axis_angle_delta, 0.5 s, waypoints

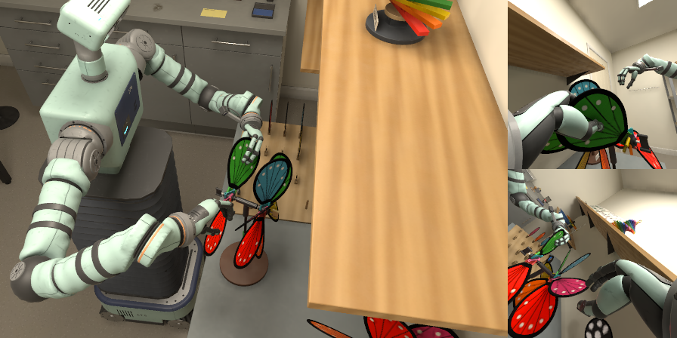R 415 -392 1248, 41 25 -88, 48 76 44, 26, tips 13 20 104, 20 59 106, 5 58 105. L 437 -122 1158, -22 -84 -49, -62 51 -60, 0, tips 15 -35 103, 20 -44 105, 5 -42 105. Base. Camera 507 -881 1994, -4 66 -75, 99 10 3

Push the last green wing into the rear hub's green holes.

right position: 0.0 0.0 0.0; gripper: 2.6; thumb: 0.0 0.0 0.0; index: 0.0 0.0 0.0; middle: 0.0 0.0 0.0
left position: 0.1 0.2 -0.6; rotation: -0.92 0.39 0.10 2.9; thumb: -0.1 0.0 0.0; index: 0.0 0.1 0.0; middle: 0.0 0.1 0.0
base: 0.0 0.0 0.0
